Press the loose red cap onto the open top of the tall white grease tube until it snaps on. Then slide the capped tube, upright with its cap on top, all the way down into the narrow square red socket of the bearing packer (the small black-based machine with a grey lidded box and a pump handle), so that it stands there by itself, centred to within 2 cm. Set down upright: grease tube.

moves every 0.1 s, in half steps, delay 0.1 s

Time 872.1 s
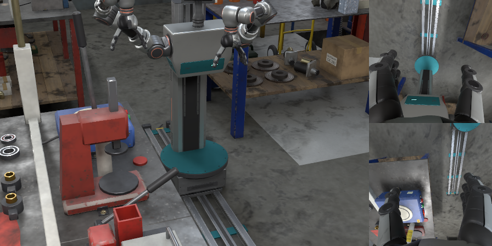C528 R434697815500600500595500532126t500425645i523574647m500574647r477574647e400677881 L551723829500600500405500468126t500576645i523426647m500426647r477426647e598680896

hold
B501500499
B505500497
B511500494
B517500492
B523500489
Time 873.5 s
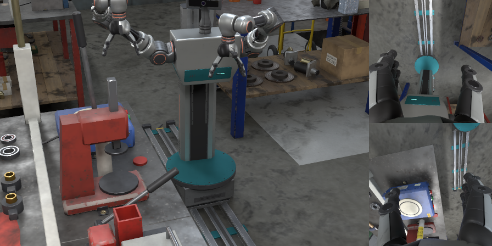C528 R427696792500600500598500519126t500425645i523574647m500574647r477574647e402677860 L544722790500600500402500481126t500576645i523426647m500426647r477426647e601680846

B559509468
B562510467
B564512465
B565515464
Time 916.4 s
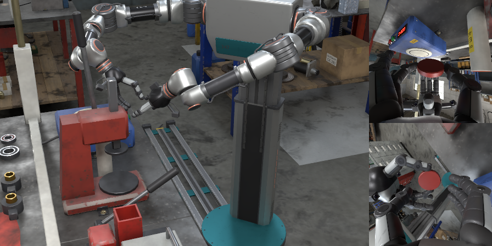C528 R450705683560577480430563534074t500452644i523545646m500544647r477545646e415654778 L458712679431564533456500410049t500535645i523421644m500468646r477423645e578649657

R507510494
R514518490
R516522489
R516520491
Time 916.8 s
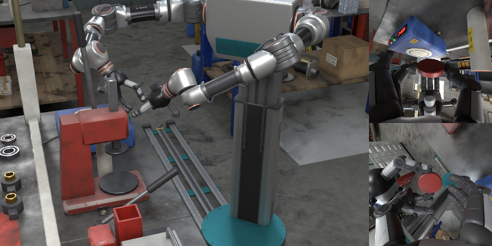C528 R453708682560577480430563534074t500452644i523545646m500544647r477545646e416655776 L458712679431564533456500410049t500535645i523421644m500468646r477423645e578649657

R512516492
R509512495
R505508496
R504504499
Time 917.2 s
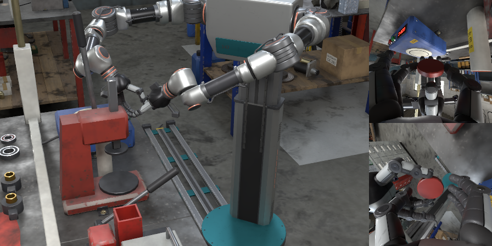C528 R455711680560577480430563534074t500452644i523545646m500544647r477545646e416656775 L458712679431564533456499410049t500535645i523421644m500468646r477423645e578649657

R502502499
hold
Rt500504500i500497500m500498499r500497500
Rt500509500i500491500m500492499r500491500
Rt500513500i500488500m500488500r500488500
Rt500512500i500488500m500488500r500488500
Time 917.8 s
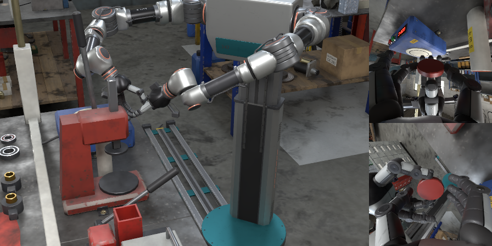C528 R455711680560577480430563534065t500457644i523540646m500540646r477540646e416656775 L458712679431564533456500410049t500535645i523421644m500468646r477423645e578649657

Rt500512500i500488500m500488500r500488500
Rt500501500i500499500m500499500r500499500
Rt500512498i500497499m500493499r500497499
Rt500524493i500492498m500486497r500492498
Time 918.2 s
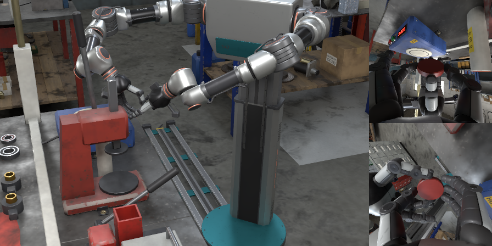C528 R455711680560577480430563534053t500464645i523530646m500535647r477530647e416656775 L458712679431564533456500410049t500535645i523421644m500468646r477423645e578649657

Rt500530490i500487497m500482496r500487497
Rm500480495r500489497
Rt500531489i500487497m500474494r500485496
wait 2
Rm500475494 Lt500488498m500518496
Lt500501500m500501500
Lm500499500
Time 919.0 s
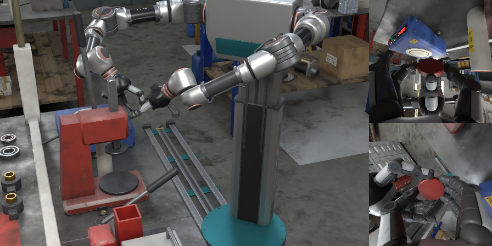C528 R455711680560577480430563534049t500468644i523526646m500535647r477527646e416656775 L458712679431564533456500410054t500537645i523421644m500466647r477423645e578649657

Lt500502500m500499500
Lt500502500m500499500
Lt500502500i500498499m500498500r500498499
Lt500508500i500489494m500491500r500489494
Lt500510500i500483490m500489500r500486492
Lt500508500i500484490r500483490
Li500487491
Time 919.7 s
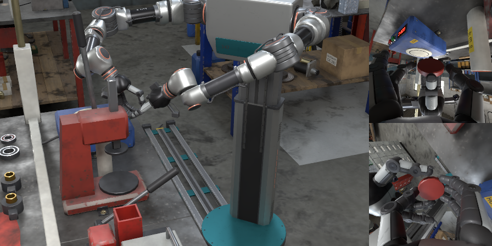C528 R455711680560577480430563534049t500468644i523526646m500535647r477527646e416656775 L458712679431564533456500410070t500545645i523409638m500457647r477412639e578649657

Li500492494r500492495
Li500495496r500493495
Lr500495496
hold
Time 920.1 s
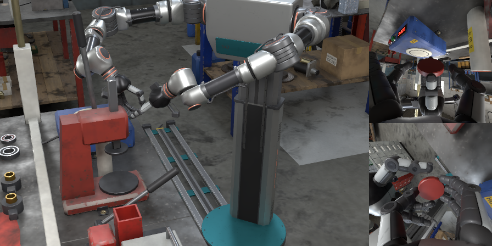C528 R455711680560577480430563534049t500468644i523526646m500535647r477527646e416656775 L458712679431564533456500410075t500547645i523399630m500454647r477399631e578649657

Li500499499
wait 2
R496496501 L512488492
R495492504502502499500 L525476486
R493488504506514500500 L536466481
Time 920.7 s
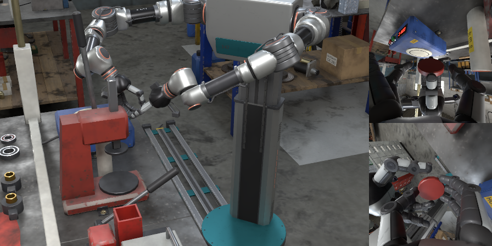C528 R454711680560577480431563534049t500468644i523526646m500535647r477527646e416656775 L460710678431564533456499410075t500547645i523397629m500454647r477398630e581647655

R492484507510528499500 L544458479
R492480507512534499500 L551452477
R492480507515534500500 L557448475
R490478507515534500500 L562446471e563456481
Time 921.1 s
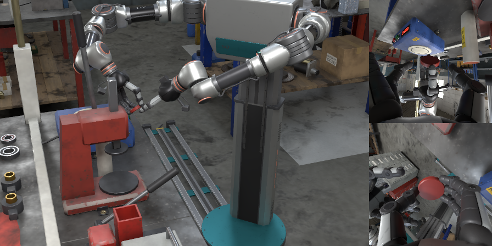C528 R453707682556579474440560553049t500468644i523526646m500535647r477527646e415653780 L470701674431564533456499410075t500547645i523397629m500454647r477398629e593638651

R491474505514536498500e497474520 L571446471e575452484
R493474504515536500500 L580446474e582454487
R495470504515534500500 L584448480
R496468501515534500500 L589452482
